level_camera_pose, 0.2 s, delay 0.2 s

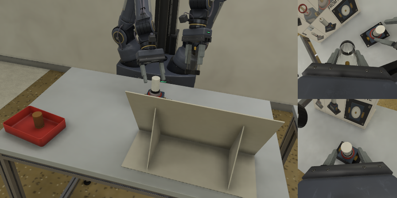R 48 547 968, 21 74 -63, -95 0 -31, 67. L 193 445 938, -5 89 -45, -59 33 73, 53. Base. Camera 668, 3 56 83, 100 -5 0
R512637492521574437405500469067 L548611485495589455441533573053 B500500500

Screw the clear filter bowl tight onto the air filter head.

R494626503523570432405500469068 L527612487495598480456516588043
